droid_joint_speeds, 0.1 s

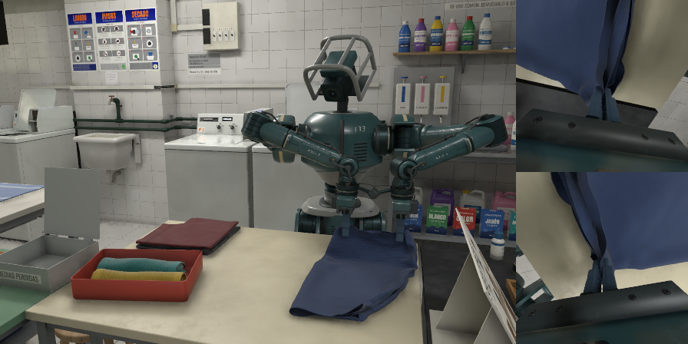R joints 106 9 -112 103 101 -68 8, 377 17 911, 1 -1 -100, 99 -15 1, 5. L joints 108 45 -118 119 93 -71 -27, 393 175 908, 2 0 -100, -99 12 -2, 4. Torso joints 374. Base. Camera 1724 -12 1397, -96 -17 -22, -17 98 -2

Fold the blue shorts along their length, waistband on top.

[0.04, 0.04, 0.09, -0.19, 0.16, -0.16, -0.24, 0.96, 0.05, -0.07, 0.11, -0.24, 0.21, -0.14, -0.20, 1.00, 0.000, 0.000, 0.000, 0.00]
